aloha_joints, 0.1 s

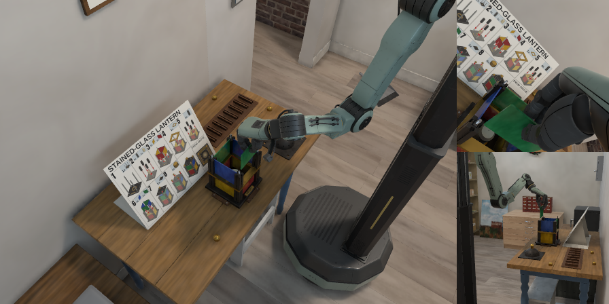R joints -71 16 106 -45 -108 51, 371 414 283, 8 -15 -99, 100 -5 9, 0, tips 20 48 149, 31 64 150, 8 65 150, -13 51 67. Torso joints 822. Base. Camera -16 1113 1285, 34 -51 -79, -82 -57 1
[-1.239, 0.275, 1.844, -0.789, -1.892, 0.895, 0.00, 0.020, 0.048, 0.149, 0.031, 0.064, 0.150, 0.008, 0.065, 0.150, -0.013, 0.051, 0.067, 0.822, 0.000, 0.000, 0.000]

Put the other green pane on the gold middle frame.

[-1.240, 0.273, 1.832, -0.788, -1.885, 0.912, 0.00, 0.022, 0.068, 0.141, 0.029, 0.054, 0.146, 0.007, 0.057, 0.146, -0.013, 0.051, 0.068, 0.822, 0.000, 0.000, 0.000]
